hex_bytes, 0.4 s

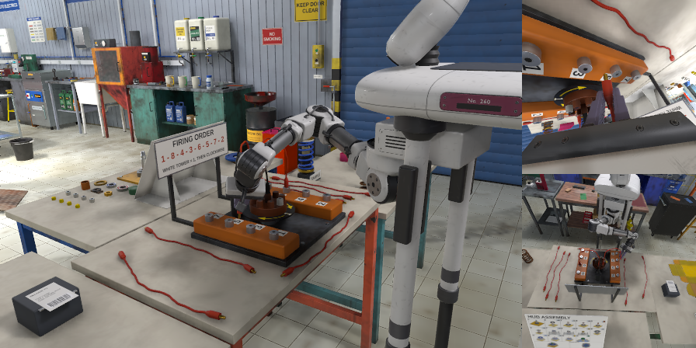R -82 496 1217, -21 76 62, -98 -15 -15, 15. Base. Camera 662, -1 31 95, 100 4 0

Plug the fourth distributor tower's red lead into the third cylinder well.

82B6C77E97E37045EAFFF800800800
